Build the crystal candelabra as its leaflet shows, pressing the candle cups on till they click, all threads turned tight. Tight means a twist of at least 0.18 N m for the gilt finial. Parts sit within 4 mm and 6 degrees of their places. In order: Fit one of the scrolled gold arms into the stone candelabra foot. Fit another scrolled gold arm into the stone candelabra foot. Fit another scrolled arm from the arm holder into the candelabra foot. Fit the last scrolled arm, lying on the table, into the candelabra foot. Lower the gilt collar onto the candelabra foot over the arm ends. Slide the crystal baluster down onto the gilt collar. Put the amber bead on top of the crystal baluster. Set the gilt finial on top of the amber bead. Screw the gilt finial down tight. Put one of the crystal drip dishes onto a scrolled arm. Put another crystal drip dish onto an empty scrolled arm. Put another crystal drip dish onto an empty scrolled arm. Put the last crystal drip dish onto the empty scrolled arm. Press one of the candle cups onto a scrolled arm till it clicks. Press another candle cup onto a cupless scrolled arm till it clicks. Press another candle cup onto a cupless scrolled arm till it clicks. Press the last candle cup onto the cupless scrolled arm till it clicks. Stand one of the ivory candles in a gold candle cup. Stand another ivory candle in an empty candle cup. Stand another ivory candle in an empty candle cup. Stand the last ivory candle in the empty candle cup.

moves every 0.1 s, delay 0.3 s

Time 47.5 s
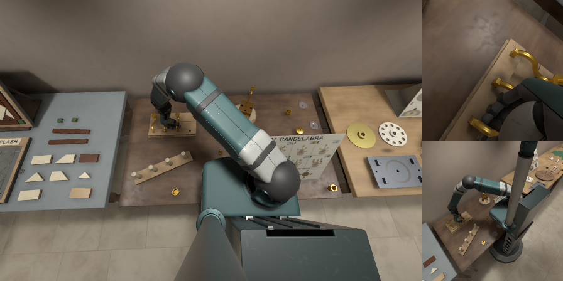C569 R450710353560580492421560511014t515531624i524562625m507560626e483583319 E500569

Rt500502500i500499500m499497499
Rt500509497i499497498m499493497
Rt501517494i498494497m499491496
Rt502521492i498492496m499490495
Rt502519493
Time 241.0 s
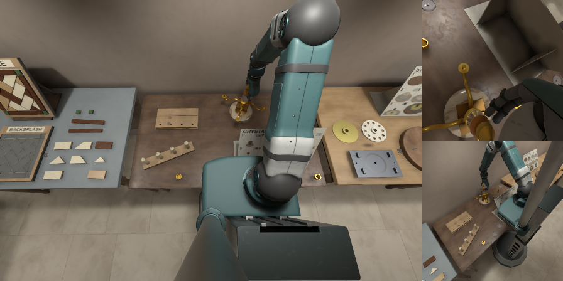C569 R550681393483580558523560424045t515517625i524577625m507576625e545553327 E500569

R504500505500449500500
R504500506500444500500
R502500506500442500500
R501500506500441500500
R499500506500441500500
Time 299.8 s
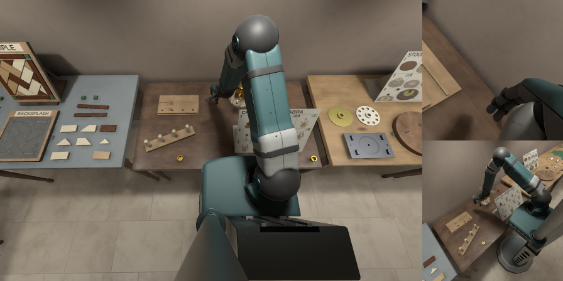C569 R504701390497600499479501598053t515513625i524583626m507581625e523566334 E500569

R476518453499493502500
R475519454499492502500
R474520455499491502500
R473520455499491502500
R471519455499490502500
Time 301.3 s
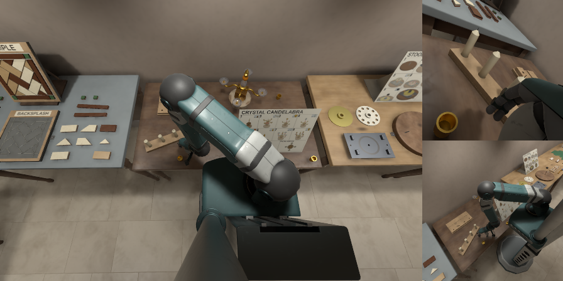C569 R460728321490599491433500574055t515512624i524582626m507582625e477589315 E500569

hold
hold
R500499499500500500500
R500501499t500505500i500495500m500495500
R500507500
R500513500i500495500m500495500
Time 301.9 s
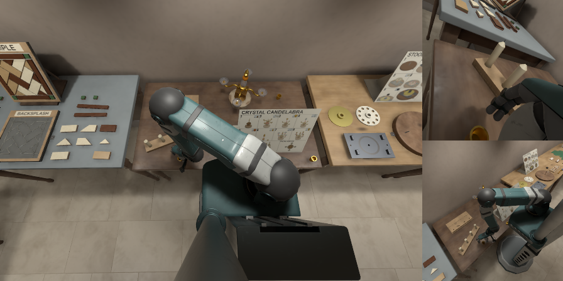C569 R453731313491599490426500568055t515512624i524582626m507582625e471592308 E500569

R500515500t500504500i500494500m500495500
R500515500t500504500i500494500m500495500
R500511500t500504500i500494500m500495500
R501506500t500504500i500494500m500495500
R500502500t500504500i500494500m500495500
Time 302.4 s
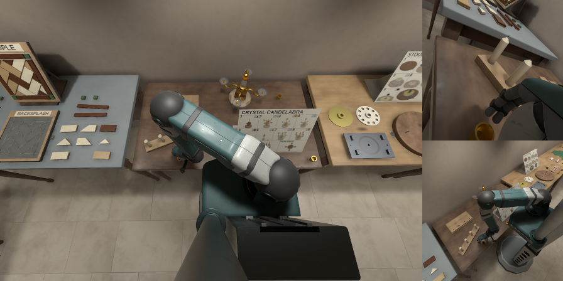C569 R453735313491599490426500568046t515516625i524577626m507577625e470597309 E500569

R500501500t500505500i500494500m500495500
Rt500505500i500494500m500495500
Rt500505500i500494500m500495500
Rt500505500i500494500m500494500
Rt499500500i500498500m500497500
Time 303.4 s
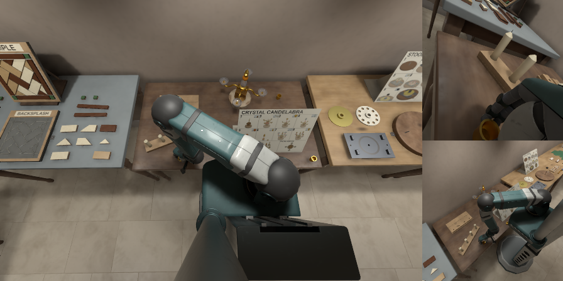C569 R453739313491599490426500568023t515525625i524561626m507564626e470600309 E500569

R501491500
R500490500
R500491500
R500495500
R500498500
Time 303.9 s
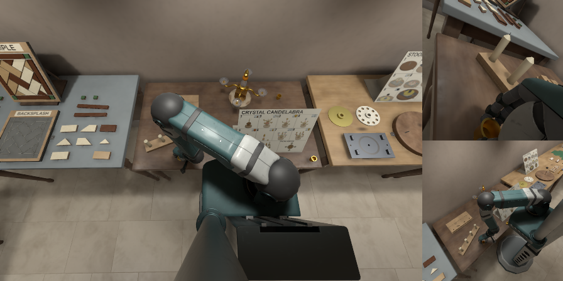C569 R453736313491599490426500568019t515528624i525561626m506563625e470597309 E500569

hold
hold
R503492504500502500500
R507484510500504500500
R509475520500506500500
R509469529500508500500
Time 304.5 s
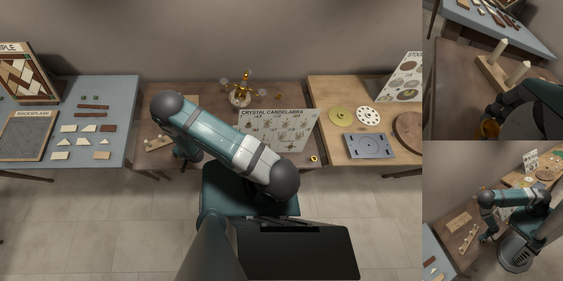C569 R453734313491599490426500568019t515528624i526561626m505563625e471595309 E500569

R508467538500509500500
R508467544500510500500
R509469547500511500500
R511472548500511500500
R513475549500511500500i495481492
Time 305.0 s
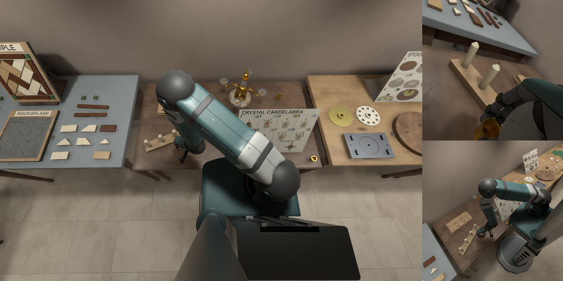C569 R457721325489599491435500576019t515528624i526561626m505563625e479581314 E500569

R515477550500511500500
R518478551501510500500
R521480550501510500500
R524482549500511500500
R526484549500511500500
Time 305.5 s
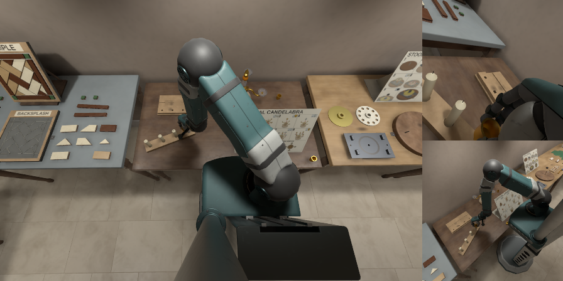C569 R462707348488599493450500587019t515528624i525561626m505563625e495567321 E500569

R528486548500510500500
R530488547501510500500
R533489546501510500500
R535490545500510500500
R536492544500510500500
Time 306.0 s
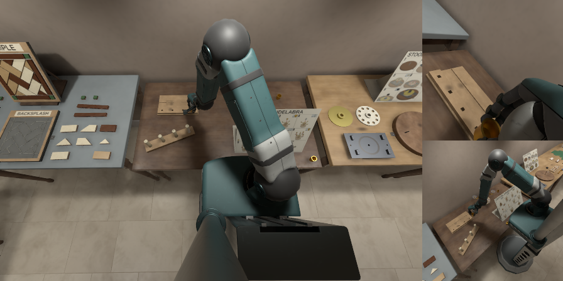C569 R475697376486599496470500595019t515528624i524561626m505563625e508562326 E500569

R538493542501509500500
R540494541501509500500
R541495541501509500500
R542497539501509500500
R543498538501509500500
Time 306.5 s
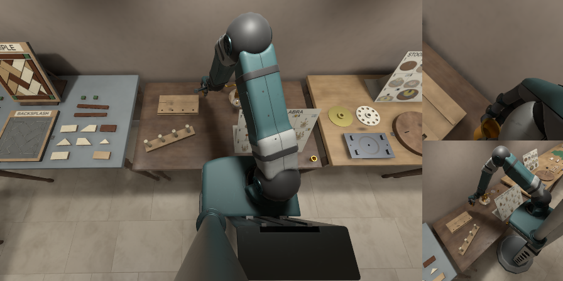C569 R491692398486599498486500599019t515528624i524561626m505563625e520563332 E500569

R544498537500508500500
R545500536500508499500
R546501535501508500500
R547502533501508500500
R547503531501508500500
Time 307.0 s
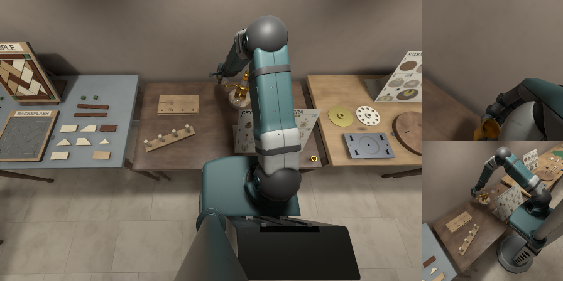C569 R514691420486599501505499600019t515528624i524561626m505563625e532569338 E500569

R547505531501508500500
R548507530501507500500
R548509528501507499500
R545511525501506500500
R539512521500506500500
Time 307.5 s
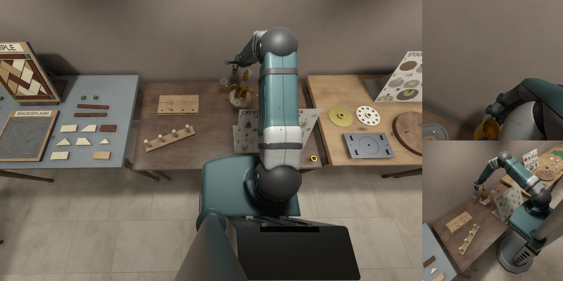C569 R536692436486599504518499598019t515528624i524561626m505563625e543580344 E500569

R527513514500504500500
R516513507
R508508502
R503502500501500500500
hold
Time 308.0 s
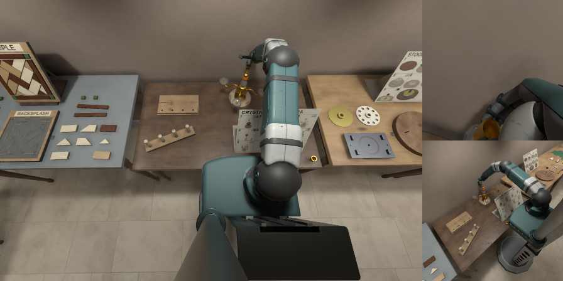C569 R559697450487599505530499596019t515528624i524561626m505563625e552596347 E500569

hold
R500502502498501501500
R500505503495501502500
R500505502496501501500
R500503501
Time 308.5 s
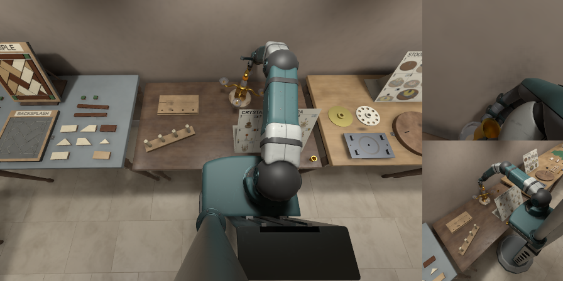C569 R562700451488599506530498595019t515528624i524561626m505563625e553598348 E500569

R500502500
R500503499
hold
hold
hold
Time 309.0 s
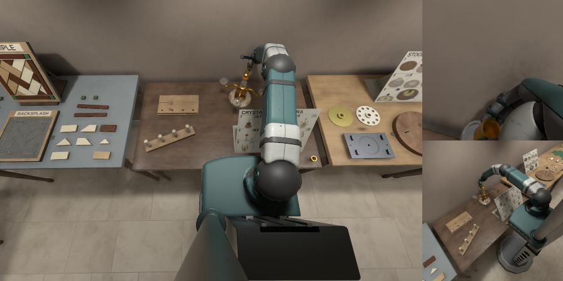C569 R561702451486599502532503595019t515528624i524561626m505563625e553603348 E500569

R500502500i496480491m501485493
R500505500500499500500
R500507500
R500508500500499499500i496480492m499486494
R500507500
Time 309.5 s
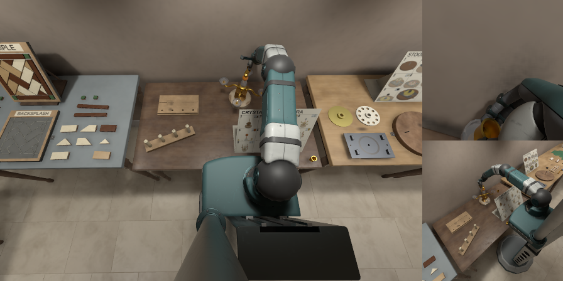C569 R562703451486599502532503595019t515528624i524561626m506563625e553603348 E500569

R500508499t504530489i497482493m499488495
R500510499499500500500t504533487i498480492m499486494
R500512499
hold
hold
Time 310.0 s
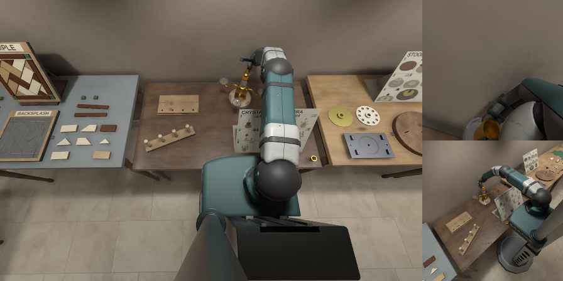C569 R562706452487599502530502595020t515527624i523561626m507563625e553606349 E500569

R499506498
R499502498
R500499498
R500496499
R500496499
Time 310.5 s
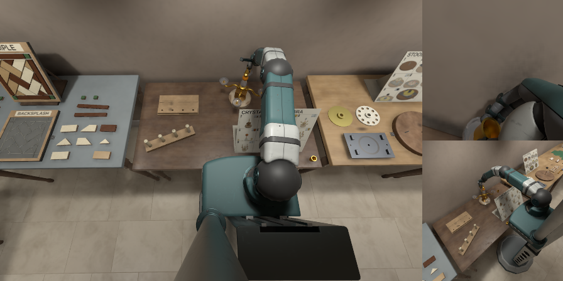C569 R562706452487599501530503595019t515528624i525561626m507563625e553607349 E500569

Rt505530489i496481493m499487495
Rt505523492i496485494m499490496
hold
R500500500t506527491i496482493m499487495
R500502500t506533488i496480492m499485494
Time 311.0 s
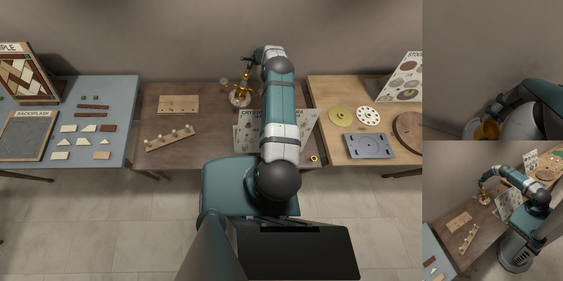C569 R562704451487599501530503595019t514528624i525560626m508564625e553604348 E500569

R500505500t505534486m499485493
R499509499i496480491
R499512499t505536485i497479491m498485493
R500514499t506540481i497477489m498483492
R500517499t506544478i495475488m498481491
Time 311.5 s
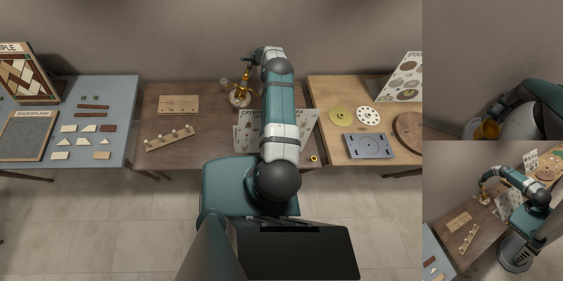C569 R562705452487599501530503595020t516527624i523561626m507563625e553606348 E500569

R500516498t505545476i496476489m499479489
R500514498t505545477
R500508498
R500502497
R500498497
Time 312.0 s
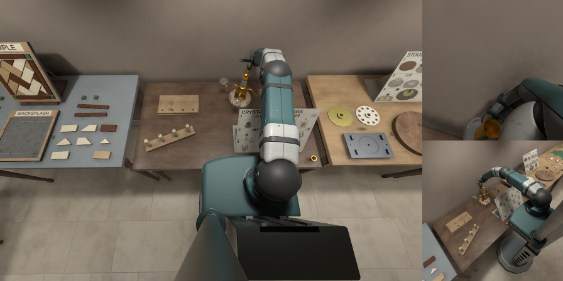C569 R562707453487599502530502595019t516528624i523561625m506562624e553609349 E500569

R501494498
R501495498
hold
R500498500
hold
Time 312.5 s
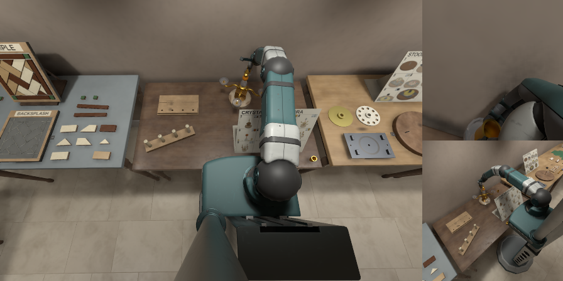C569 R561705451487599501530503595019t515527624i520561625m504562624e553605348 E500569

R499499500
R500502500
R500505499
R500504499
hold
hold
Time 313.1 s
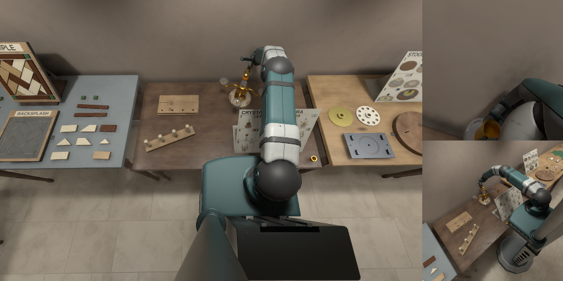C569 R562705452487599501530503595019t516527624i520561625m504562624e553605348 E500569

Rt502525492i501486496m501489496
Rt500499500i500499500m500499500
Rt500498500i499502500m500502500
Rt500496500i498504500m499504500
Rt500491499i499510499m500511500
Rt500490499i502512499m501514500
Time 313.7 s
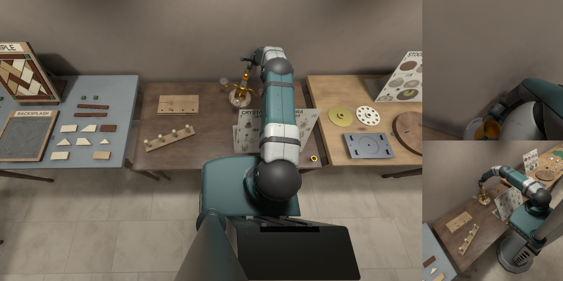C569 R562705452487599501530503595020t516527624i521562626m505562625e553606348 E500569

Rt499494500i503510499m502508500
Ri503504500
Rt500502500i502500500m502501501
Rt500502500
R500497500t500502500i501499500
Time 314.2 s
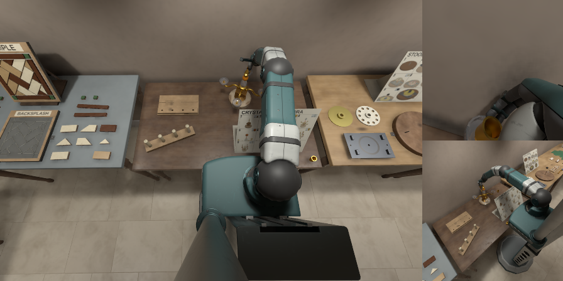C569 R562706451487599501530503595043t516517624i521575625m505575624e553606348 E500569

R499493500
R499489500
R500489500m500499500
R500491500
hold
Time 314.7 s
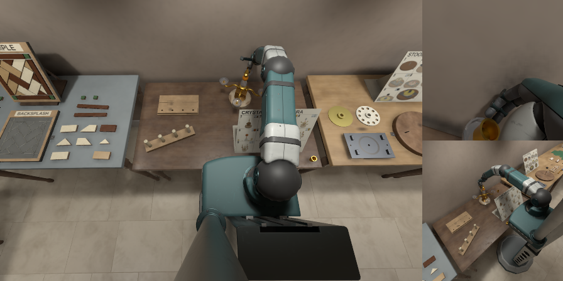C569 R561704451487599501530503595041t515519624i524575625m507576625e553605348 E500569

hold
hold
R507497498500501500500t500493500i500507500m500507500
R516494496500503500500
R528494493500505500500
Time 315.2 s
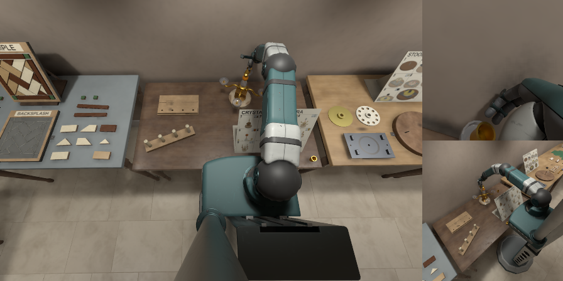C569 R561701451487599501530503595041t515519624i524575625m507575625e553602348 E500569

R538499490501506500500
R546506487501507500500
R550512484500508500500
R548520481501508500500
R544526479501508500500
